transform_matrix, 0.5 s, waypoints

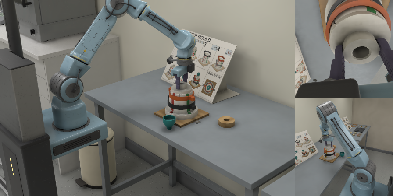R 521 -240 1003, 0 0 -100, -96 -26 0, 49. Base. Camera -694 -1514 1714, 56 72 -41, 78 -63 -4
matrix: 0.263 -0.965 0.000 0.521 -0.965 -0.263 0.000 -0.240 0.000 0.000 -1.000 1.003; gripper: 0.049
base: 0.000 0.000 0.000

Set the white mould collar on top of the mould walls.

matrix: 0.263 -0.965 -0.001 0.521 -0.965 -0.263 -0.001 -0.239 0.001 0.001 -1.000 1.004; gripper: 0.061
